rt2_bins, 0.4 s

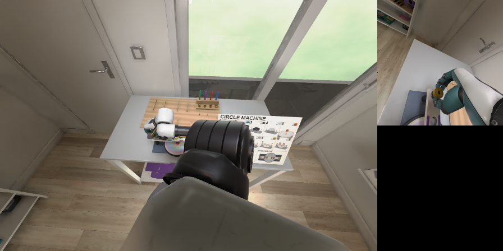R 362 -360 924, 0 1 -100, 100 -5 0, 22, tips 15 28 123, 23 65 125, 7 66 125, -10 42 56, -22 42 51. Base. Head -67 53. Camera 18 -73 1549, 23 -55 -80, -92 -39 0

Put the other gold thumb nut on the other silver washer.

0 129 128 131 128 128 128 235 128 128 128 128 128 128 128 128 128 128 128 128 128 128 128 128 128 128 128 128
